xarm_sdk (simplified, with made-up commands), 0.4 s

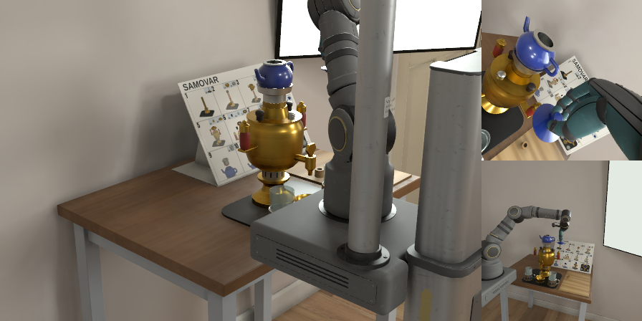R 380 -342 360, 0 0 -100, 94 34 0, 9, tips 13 28 104, 18 50 105, 3 48 105. Base. Camera -633 1056 730, 65 -68 -35, -73 -69 -1
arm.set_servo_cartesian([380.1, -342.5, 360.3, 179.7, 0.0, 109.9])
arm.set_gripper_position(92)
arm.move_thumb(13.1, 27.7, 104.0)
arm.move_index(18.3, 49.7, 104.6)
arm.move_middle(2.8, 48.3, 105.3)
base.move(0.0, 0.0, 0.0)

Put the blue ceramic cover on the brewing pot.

arm.set_servo_cartesian([420.5, -263.2, 430.6, 179.3, 0.1, 120.0])
arm.set_gripper_position(0)
arm.move_thumb(13.2, 36.9, 101.1)
arm.move_index(17.3, 44.9, 102.9)
arm.move_middle(3.7, 44.4, 103.5)
base.move(0.0, -0.1, 0.0)
